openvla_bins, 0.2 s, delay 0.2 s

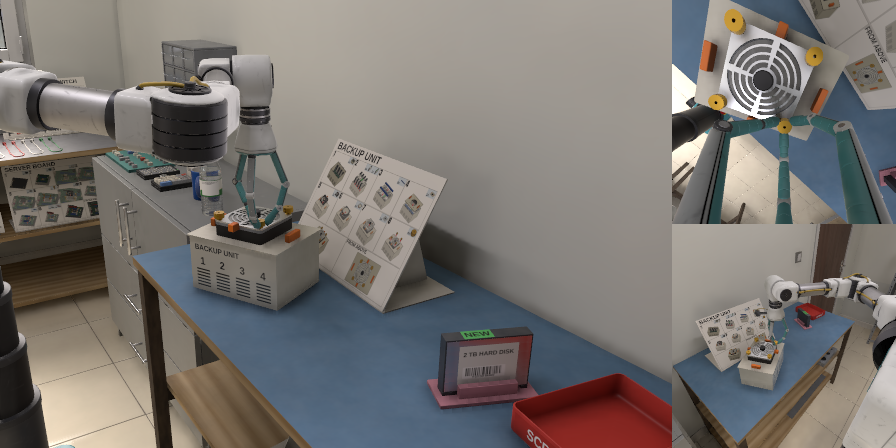R -157 -7 1357, 0 94 35, 78 22 -58, 17, tips 0 -14 199, 13 8 199, -13 7 199. Base. Camera 1463, 1 -94 -35

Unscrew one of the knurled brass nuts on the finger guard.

128 128 128 128 42 96 2 128 129 127 126 128 127 130 127 127 128 128 128
